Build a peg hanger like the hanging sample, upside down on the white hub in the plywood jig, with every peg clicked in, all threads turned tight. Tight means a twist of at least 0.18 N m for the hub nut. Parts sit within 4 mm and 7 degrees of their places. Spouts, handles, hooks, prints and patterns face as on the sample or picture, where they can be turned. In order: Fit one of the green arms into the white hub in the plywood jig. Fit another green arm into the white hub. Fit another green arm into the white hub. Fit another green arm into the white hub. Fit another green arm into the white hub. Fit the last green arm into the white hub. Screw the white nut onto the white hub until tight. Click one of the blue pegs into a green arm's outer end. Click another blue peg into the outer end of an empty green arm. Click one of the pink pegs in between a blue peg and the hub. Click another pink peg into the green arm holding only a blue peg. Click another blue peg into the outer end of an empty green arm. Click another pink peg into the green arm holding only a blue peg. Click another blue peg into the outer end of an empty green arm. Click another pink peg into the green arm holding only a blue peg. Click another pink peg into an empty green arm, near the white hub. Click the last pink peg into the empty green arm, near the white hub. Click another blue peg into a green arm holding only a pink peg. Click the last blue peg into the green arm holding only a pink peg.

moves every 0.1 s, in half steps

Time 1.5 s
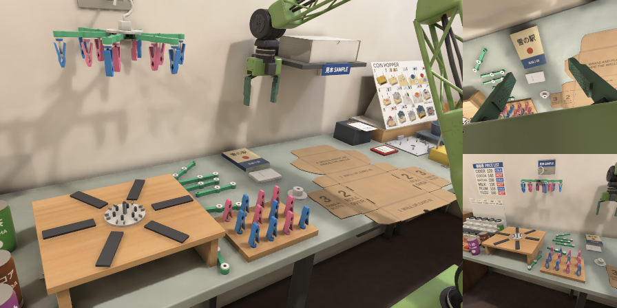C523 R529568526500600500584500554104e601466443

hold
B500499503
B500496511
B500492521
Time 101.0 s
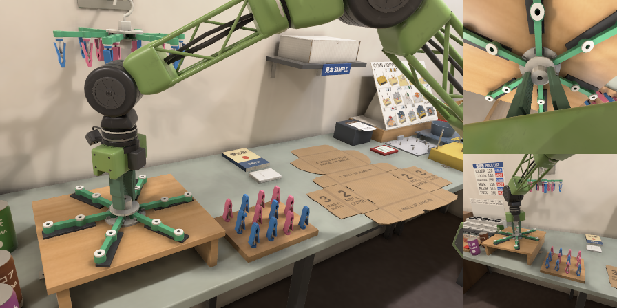C523 R450595394500600500538501592027e556484397

R502500501501582498500
R502500501501582498500
R500500500501582498500
R500500500500582500500
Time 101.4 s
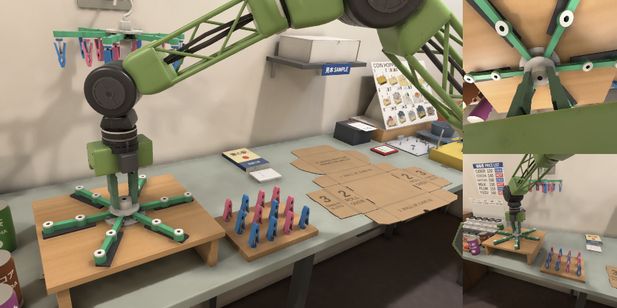C523 R450595394500600500584500554027e556484397

R502500501500582500500
R502500501500582500500
R500500500501582498500
R500500500501582498500
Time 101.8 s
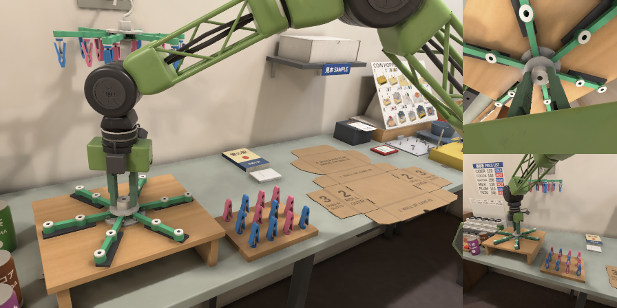C523 R450595394500600500600500495027e556484397

R500500500500582500500
R502500501500582500500
R502500501500582500500
R502500501500582500500
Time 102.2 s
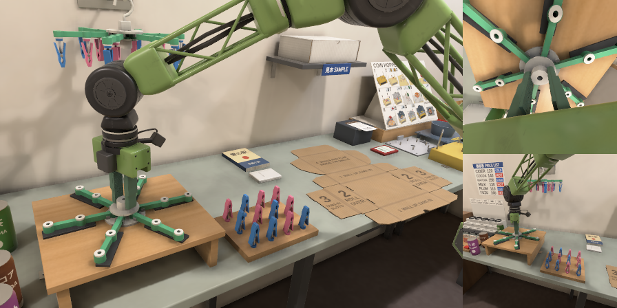C523 R450595394499600500579500439027e556484397

R500500500501582498500
R500500500499580497500
R500500500500562500500
R502500501500540500512
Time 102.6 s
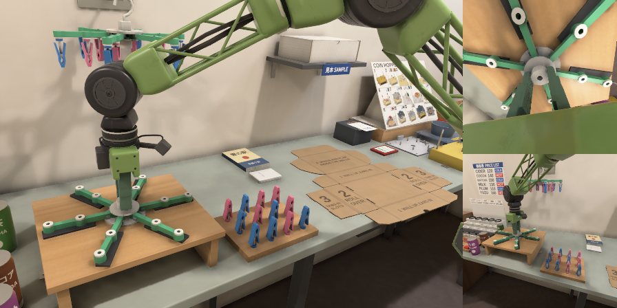C523 R450595394500600500539500408027e556484397

R500500500500520500500
R500500500
hold
R500500500500494500500
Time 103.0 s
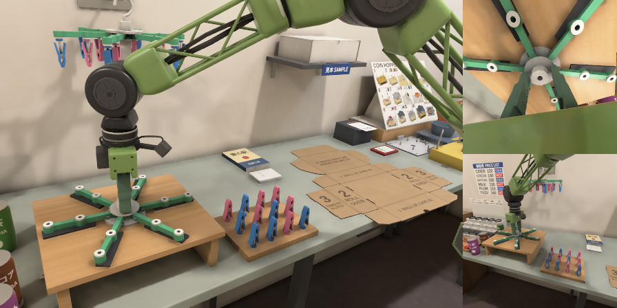C523 R450595394500600500534500406039e556484397

R500500500500466500500
R500500500500434500500
R500500500500418500500
R500500500500416500500
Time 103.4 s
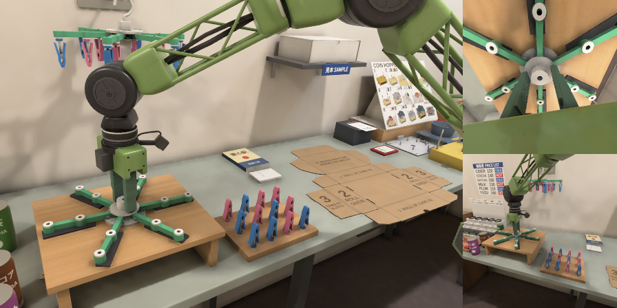C523 R450595394500600500574500433039e556484397

R500500500500416500500
R500500500500416500500
R500500500500416500500
R500500500500416500500
